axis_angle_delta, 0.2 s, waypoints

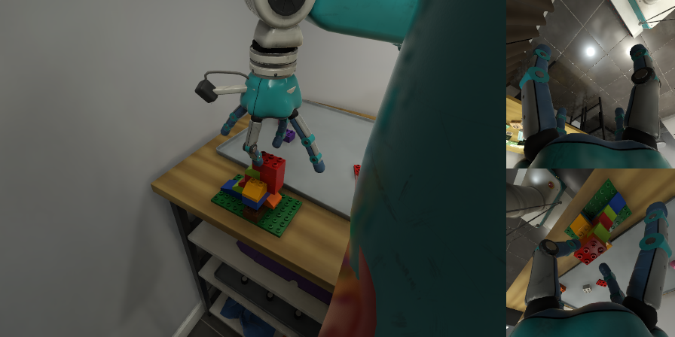R 273 -360 142, 1 0 -100, -3 -100 0, 43, tips 0 -28 123, 88 0 115, 0 28 122, -87 0 115. L 99 518 185, 0 0 -100, 0 -100 0, 126, tips 0 73 123, 73 0 123, 0 -73 123, -73 0 123. Base. Head -58 40. Camera 120 -72 375, 41 -65 -64, -85 -53 0

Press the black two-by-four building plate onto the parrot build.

right position: 0.0 0.0 0.8; rotation: -0.04 0.96 -0.28 0.1; gripper: 4.5; thumb: 0.0 -0.1 0.0; index: 0.8 0.0 -0.6; middle: 0.0 0.2 0.1; ring: -0.8 0.0 -0.5
left position: 0.0 0.0 0.0
base: 0.0 0.0 0.0
